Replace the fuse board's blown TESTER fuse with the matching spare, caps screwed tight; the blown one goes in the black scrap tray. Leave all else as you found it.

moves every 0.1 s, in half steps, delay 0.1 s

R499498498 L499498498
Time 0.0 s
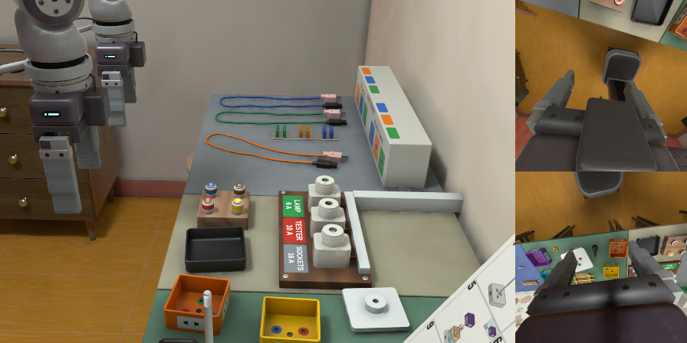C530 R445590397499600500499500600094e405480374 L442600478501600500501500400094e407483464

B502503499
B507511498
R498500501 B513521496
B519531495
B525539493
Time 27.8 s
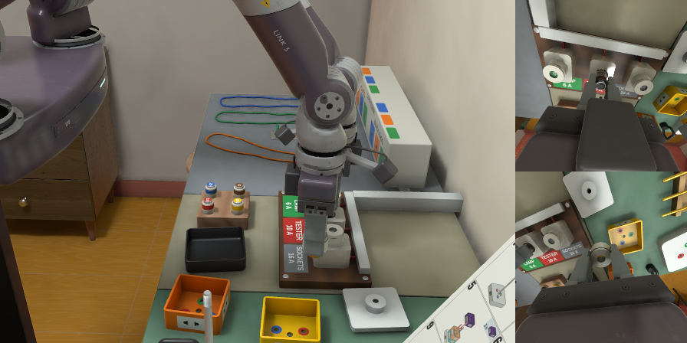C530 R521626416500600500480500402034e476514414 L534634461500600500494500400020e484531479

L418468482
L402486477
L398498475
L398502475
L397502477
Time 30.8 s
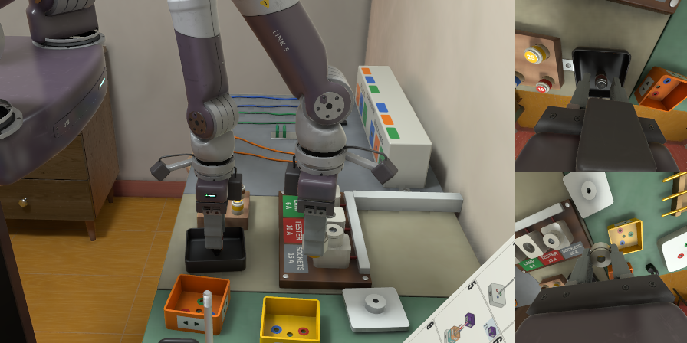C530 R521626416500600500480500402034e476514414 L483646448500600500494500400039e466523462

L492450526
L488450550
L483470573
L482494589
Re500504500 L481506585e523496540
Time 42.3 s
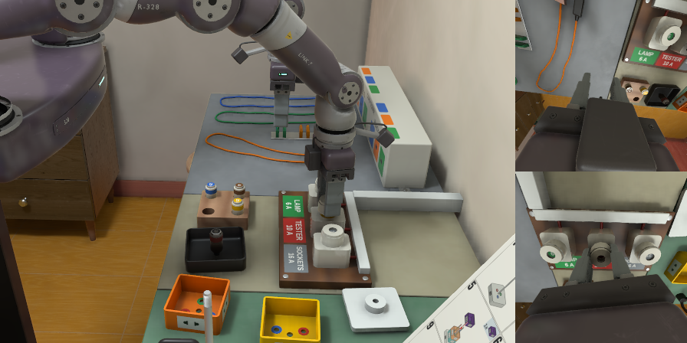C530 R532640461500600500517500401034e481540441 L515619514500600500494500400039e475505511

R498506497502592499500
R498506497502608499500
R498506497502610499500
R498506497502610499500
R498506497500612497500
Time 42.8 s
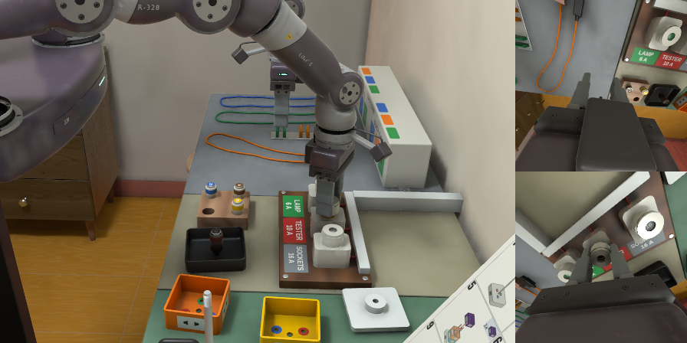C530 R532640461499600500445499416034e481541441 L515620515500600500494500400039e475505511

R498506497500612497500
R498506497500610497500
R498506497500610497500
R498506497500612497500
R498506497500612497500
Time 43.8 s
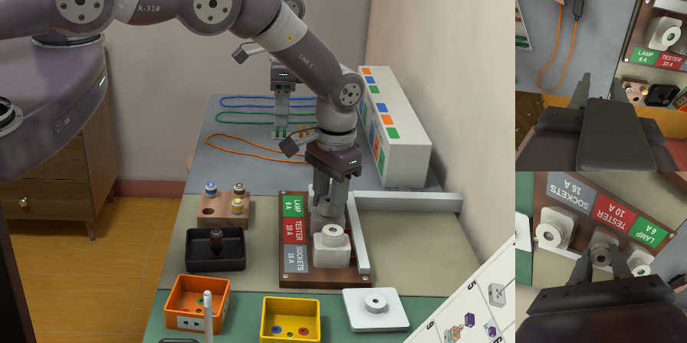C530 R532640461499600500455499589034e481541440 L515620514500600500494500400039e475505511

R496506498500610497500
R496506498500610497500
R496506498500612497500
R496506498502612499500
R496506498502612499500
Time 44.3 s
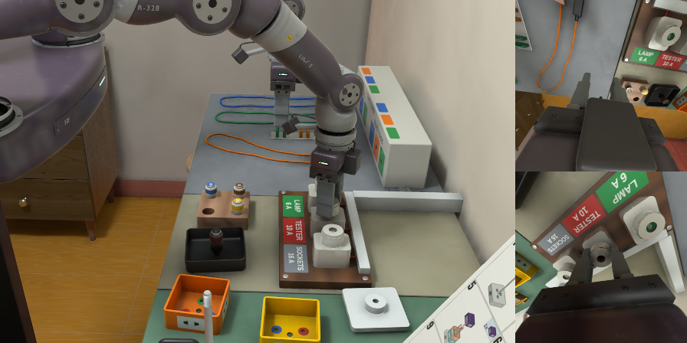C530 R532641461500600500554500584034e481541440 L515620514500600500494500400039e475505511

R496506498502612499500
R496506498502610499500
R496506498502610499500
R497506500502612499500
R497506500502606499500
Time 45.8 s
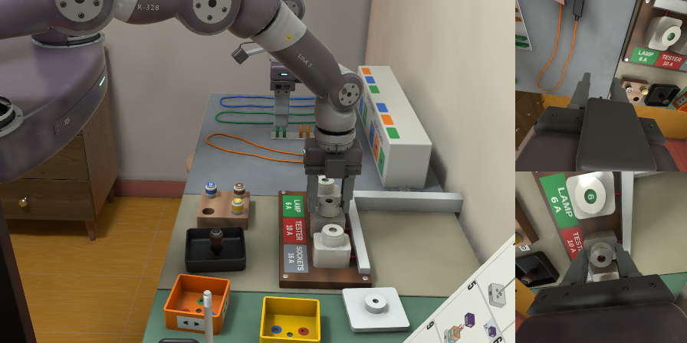C530 R532641461500600500600500510049e481541441 L515619514500600500494500400039e475505511

R496498498500390500500
R496498498499390498500
R497498500499390498500
R499498498498390501500
R499498498498390501500
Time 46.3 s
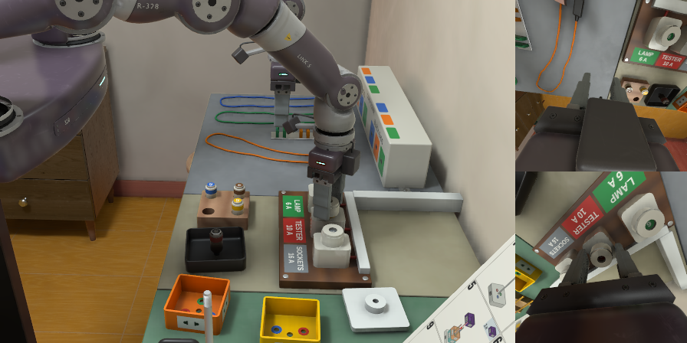C530 R532641461500600500541500591049e480540441 L515620514500600500494500400039e475505511

R498498497500390500500
R496498498500392500500
R496498498500392500500
R499498498499390498500
R499498498499390498500
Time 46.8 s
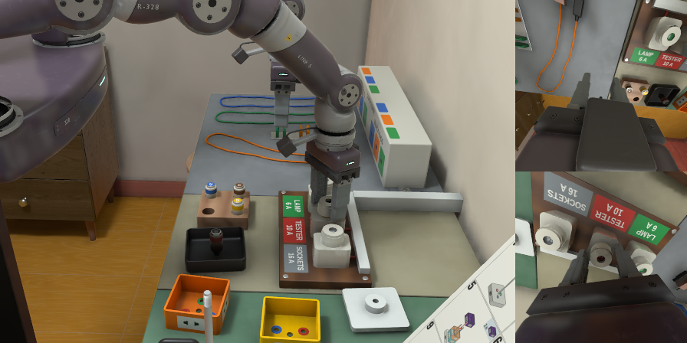C530 R532641461500600500443500582049e481541440 L515620514500600500494500400039e475505511

R497498500498390501500
R499498498498390501500
R499498498500390500500
R498498497500390500500
R496498498499390498500
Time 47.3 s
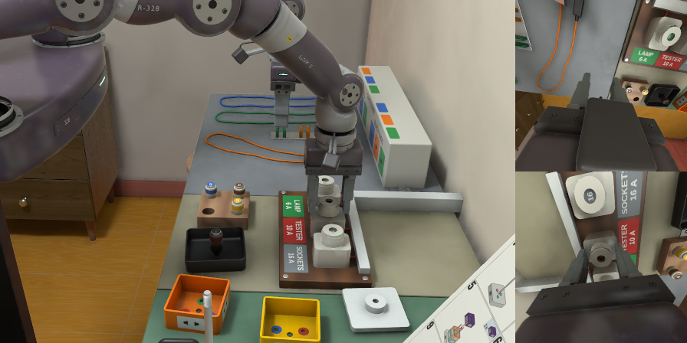C530 R532641461500600500400500491049e481541440 L515620514500600500494500400039e475505511

R497498500499390498500
R499498498500390500500
R499498498500390500500
R499498498500390500500
R497498500500396500500
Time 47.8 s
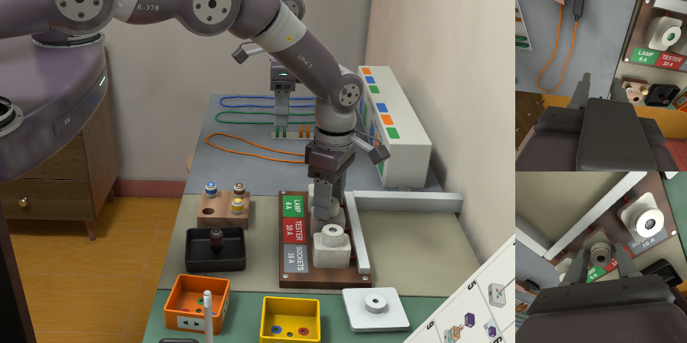C530 R532641461500600500458500409049e481541440 L515620514500600500494500400039e475505511

R496498498500428500500
R498498497500462500500
R499498498500484500500
hold
hold
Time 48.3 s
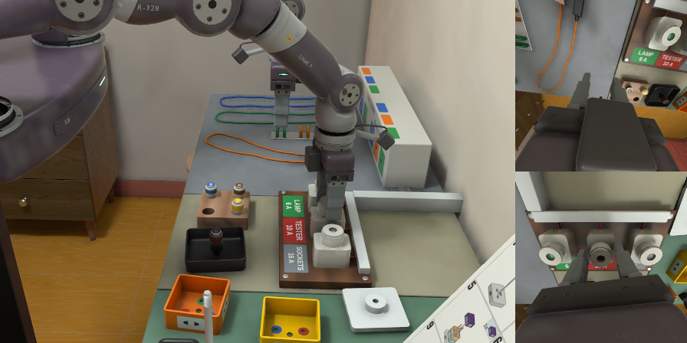C530 R532641461500600500515500401049e481541440 L515620514500600500494500400039e475505511

R497498500502502499460
R496498498502500499460
R499498498500500500465
hold
hold
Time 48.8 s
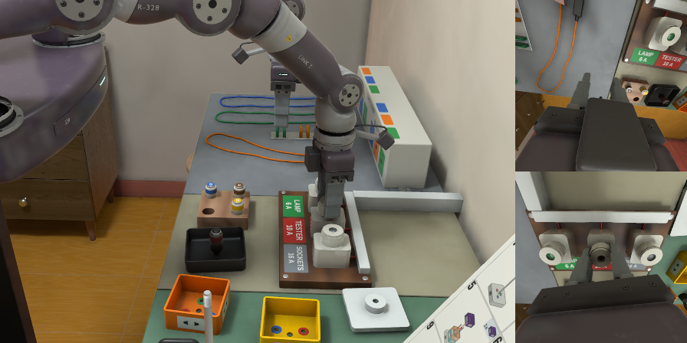C530 R532641461500600500515500401034e481541440 L515620514500600500494500400039e475505511

hold
hold
hold
R499498498500546500500
R499498498500592500500
R499498498502608499500
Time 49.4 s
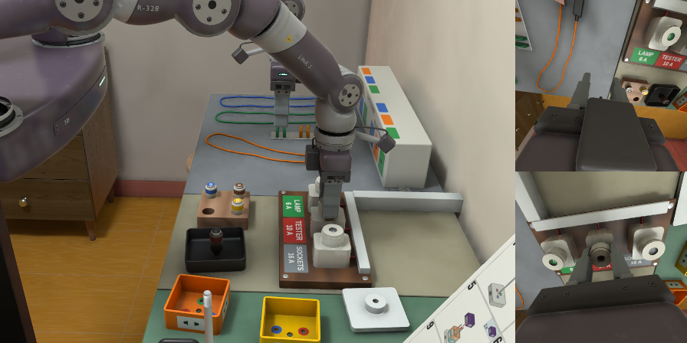C530 R532641461500600500491500400034e481541440 L515620514500600500494500400039e475505511

R499498498502608499500
R499498498502608499500
R499498498502610499500
R499498498502610499500
R499498498502608499500
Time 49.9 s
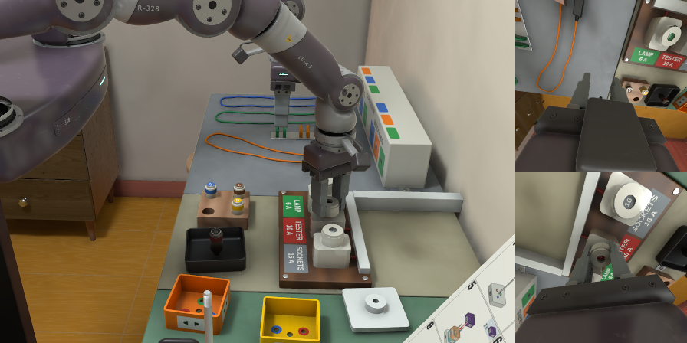C530 R532641461500600500410499457034e481541441 L515620514500600500494500400039e475505511

R499498498502608499500
R499498498502608499500
R499498498500610497500
R499498498500610497500
R498498497500608497500
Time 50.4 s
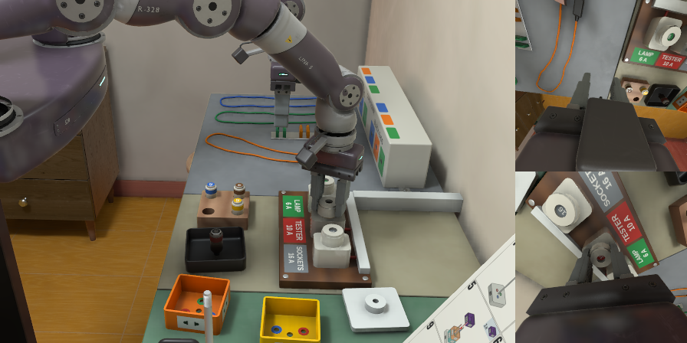C530 R532641461499600500412500547034e481542441 L515620514500600500494500400039e475505511

R498498497500608497500
R498498497500608497500
R497498500500610497500
R497498500500610497500 L498498497
R497498500500608497500
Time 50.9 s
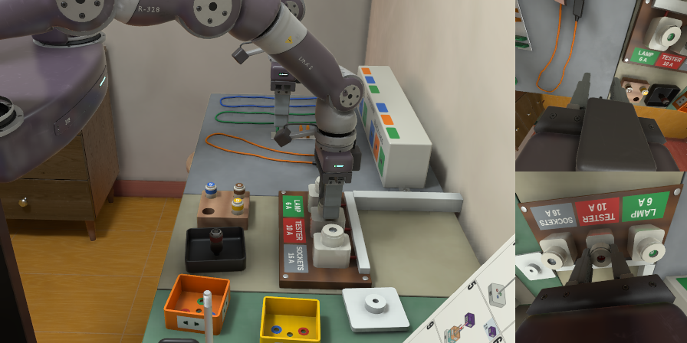C530 R532641461499600500506500600034e481542440 L515620514500600500494500400039e475505511

R497498500500608497500
R497498500500608497500
R497498500500610497500
R497498500500610497500
R497498500500610497500
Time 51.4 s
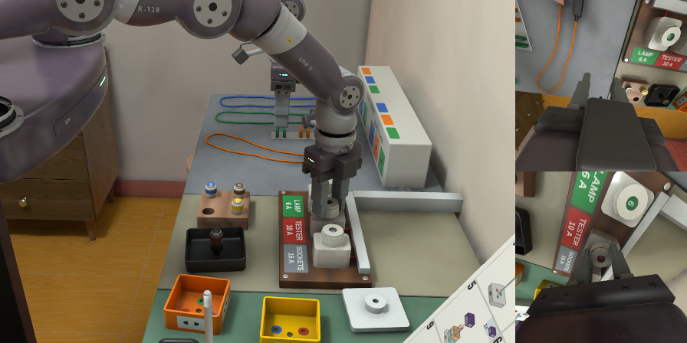C530 R532641461499600500589501546034e480542440 L515620514500600500494500400039e475505511

R497498500500608497500
R499498498500608497500
R499498498500610497500
R499498498500610497500
R497498500500602497500
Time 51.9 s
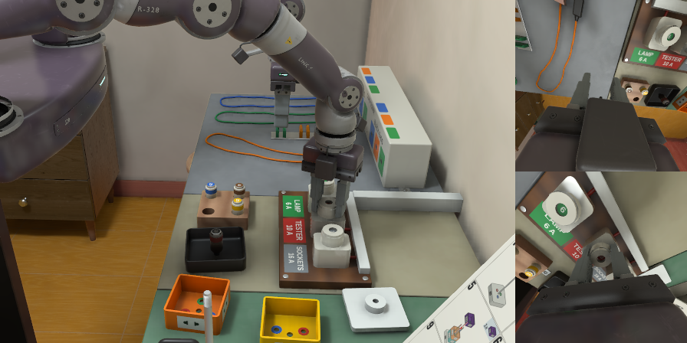C530 R532642461499600500585501447034e480542440 L515620514500600500494500400039e475505511

R497498500499570498500
R499498498499536498515
R499498498499514498500
hold
R496498498500500500500
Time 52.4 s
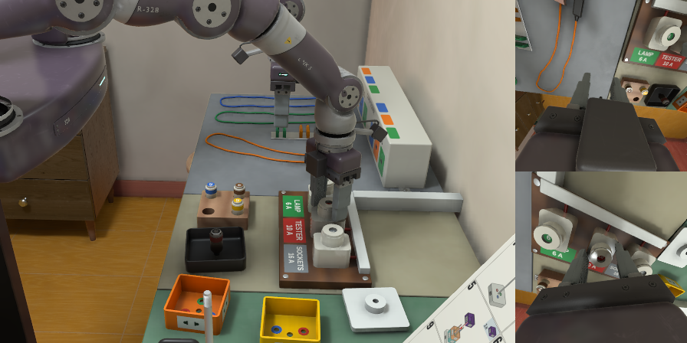C530 R532642461500600500553500415049e480542441 L515620514500600500494500400039e475505511

R496498498500492500500
R499498498500454500500
R499498498500412500500
R498498497500394500500
R496498498500390500500
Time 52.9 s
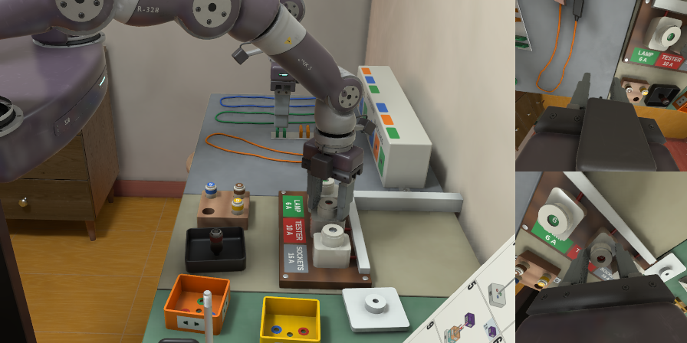C530 R532642461500600500584500446049e480542441 L515620514500600500494500400039e475505511

R497498500500390500500e506498501 Le500502500
R499498498500390500500
R499498498500390500500
R499498498500390500500
R496498498500390500500
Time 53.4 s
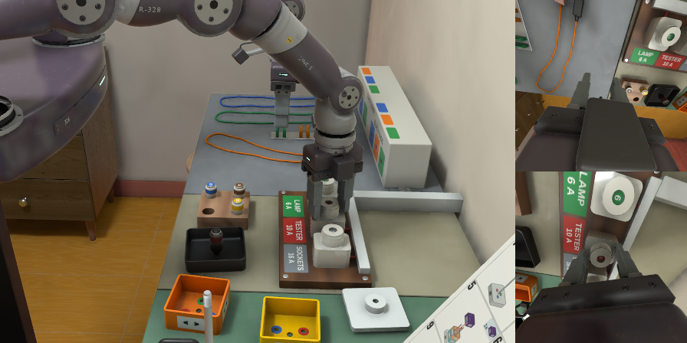C530 R532642461500600500589500546049e481541441 L515620514500600500494500400039e475505511

R496498498499392498500
R499498498499392498500
R499498498498390501500
R499498498498390501500
R496498498500390500500
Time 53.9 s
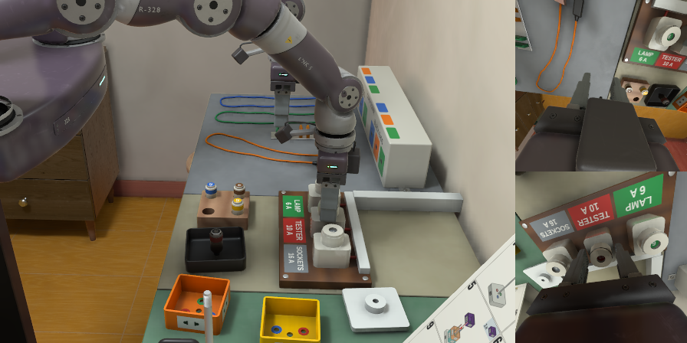C530 R533642461500600500505500600049e481541441 L515620514500600500494500400039e475505511

R496498498500390500500
R499496498499390498500
R499498498499390498500
R496498498498390501500
R497498500498390501500
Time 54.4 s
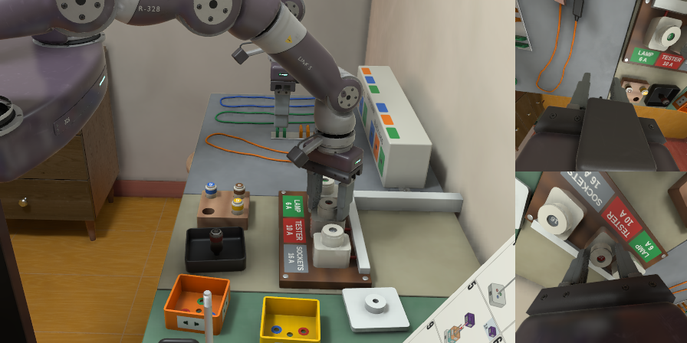C530 R532642461500600500416500554049e481541441 L515620514500600500494500400039e475505511

R499498498500390500500
R498498497500392500500
R496498498499396498500
R497498500499420498500
R499498498500450500500
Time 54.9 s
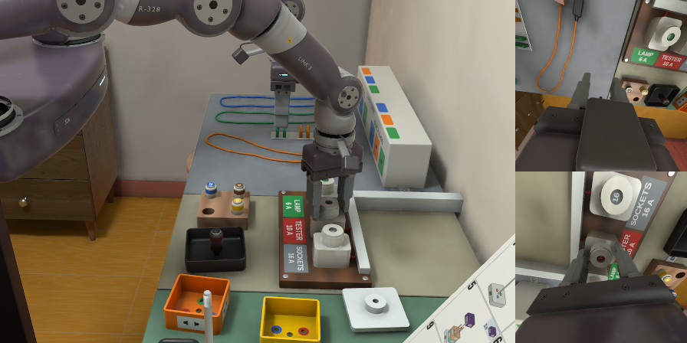C530 R532642461500600500406500466049e481541441 L515620514500600500494500400039e475505511

R499496498500478500500
R498498497500494500500
hold
R497498500500500500460
R497498500500500500460
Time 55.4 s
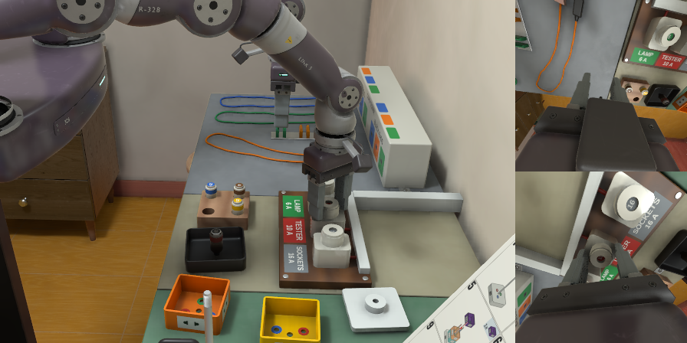C530 R532642461500600500417500445049e481541441 L515620514500600500494500400039e475505511

R499498498500500500460
R499498498500500500490
R499498498502500499490
R499498498500500500490
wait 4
R499498498502544499500
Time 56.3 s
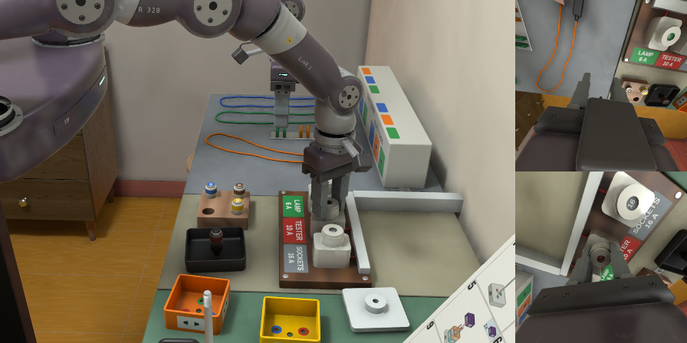C530 R532642461500600500417500445034e481542441 L515620514500600500494500400039e475505511

R499498498502588499500
R499498498502602499500
R499498498502602499500
R499498498502602499500
R499498498502602499500
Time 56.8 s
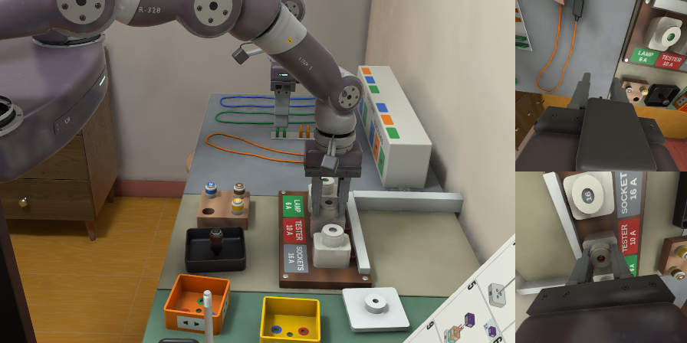C530 R532642461500600500401500513034e481542441 L515620514500600500494500400039e475505511

R498498497502604499500
R498498497502604499500
R498498497500602497500
R499498498500602497500
R497498500500602497500
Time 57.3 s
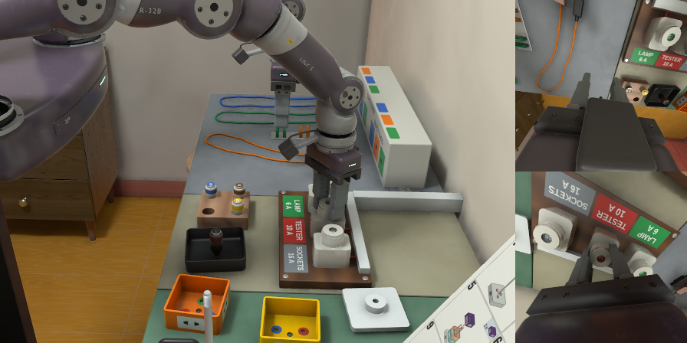C530 R532642461499600500455500589034e481542441 L515620514500600500494500400039e475505511

R497498500500602497500
R497498500500604497500
R497498500500604497500
R497498500500602497500
R497498500500596497500
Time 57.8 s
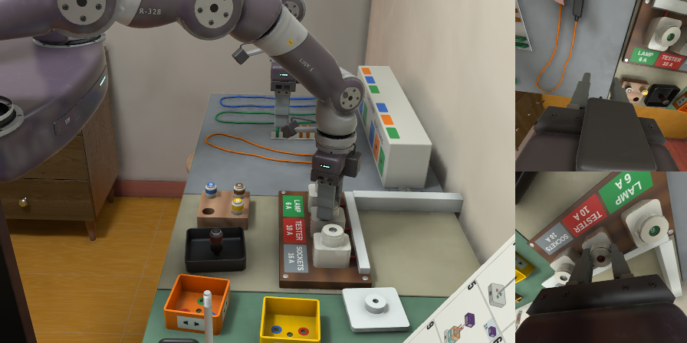C530 R532642461499600500549501587034e481542441 L515620514500600500494500400039e475505511

R497498500500568497500
R499498498500546497490
R499498498502528499490
R499498498500518500490
hold
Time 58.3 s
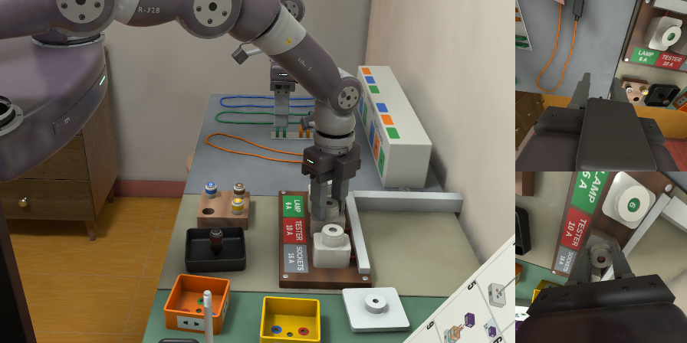C530 R532642461500600500583500556037e481542441 L515620514500600500494500400039e475505511

hold
hold
hold
R498498497502514499519
hold
hold
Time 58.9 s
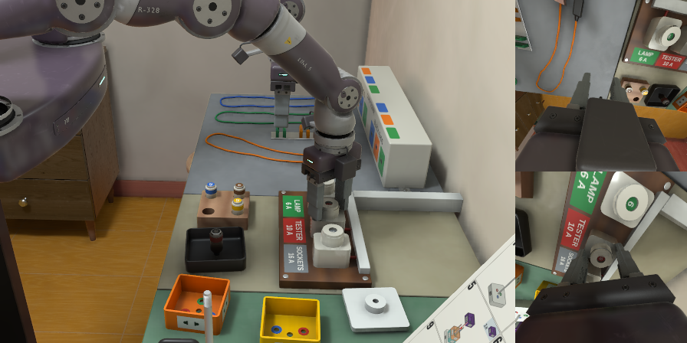C530 R532642461500600500585500553055e481542441 L515620514500600500494500400039e475505511

hold
R499486498
R499464498
R484444489
R462428473
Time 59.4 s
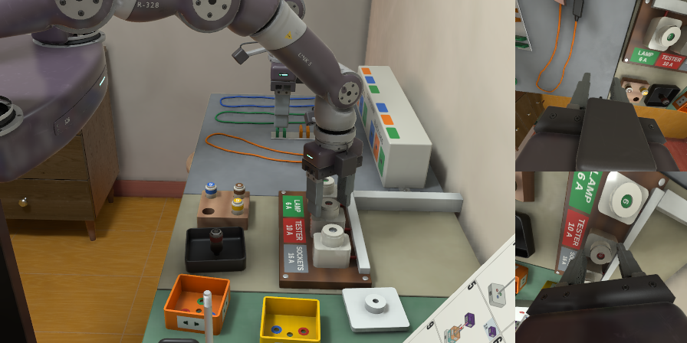C530 R533639461501600500587499550055e480539440 L515620514500600500494500400039e475505511

R442430456
R426446443
R430464445
R446478458
R465488474
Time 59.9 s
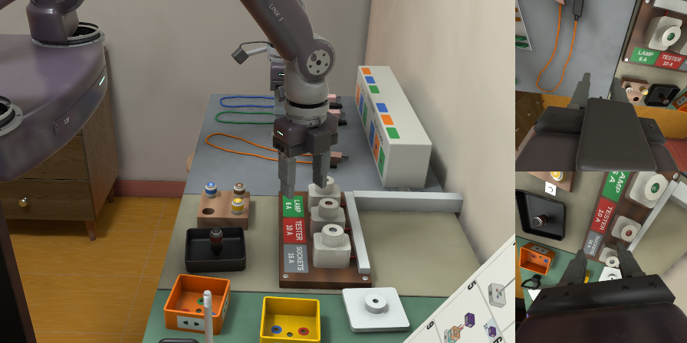C530 R518624450502600501587498550055e473514434 L515620514500600500494500400039e475505511

R484494489
hold
hold
hold
hold
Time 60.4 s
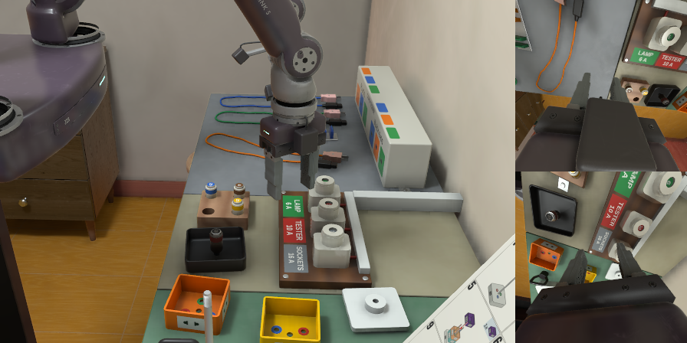C530 R514622447501600500587499550055e471510433 L515620514500600500494500400039e475505511

hold
hold
hold
hold
hold
